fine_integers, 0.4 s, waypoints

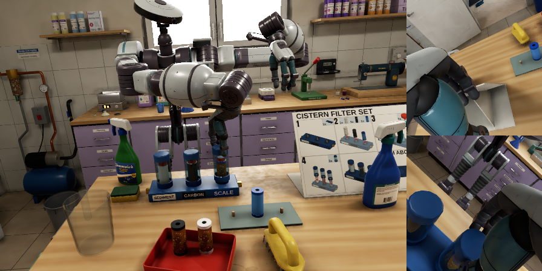R 668 220 169, -1 2 -100, -97 -26 0, 49, tips 23 24 153, 30 95 155, 6 92 154. L 506 476 352, 0 0 -100, -96 -27 0, 46, tips 21 -25 153, 30 -91 155, 5 -92 154. Base. Camera 1613 166 522, -95 0 -31, 2 100 -7
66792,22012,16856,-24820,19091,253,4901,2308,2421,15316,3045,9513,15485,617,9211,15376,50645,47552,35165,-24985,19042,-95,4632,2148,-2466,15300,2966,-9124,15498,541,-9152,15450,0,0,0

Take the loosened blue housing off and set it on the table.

66711,21981,17084,-27871,14594,-4,3456,2507,4463,14895,2968,8043,15249,648,8579,15206,50580,47507,35156,-24858,19224,-86,4642,2142,-2417,15302,2962,-9119,15500,544,-9156,15446,10,-15,-5
